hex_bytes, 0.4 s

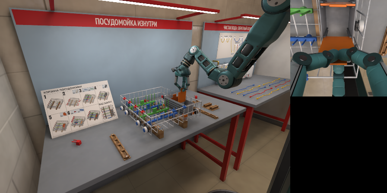R 237 283 895, 2 100 -1, 100 -2 3, 0, tips 0 -7 149, 6 3 150, -10 6 151. Base. Camera 505, -1 34 94, 100 4 0

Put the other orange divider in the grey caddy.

8077F6A13800800800D9D800800800800800800800800800800800800
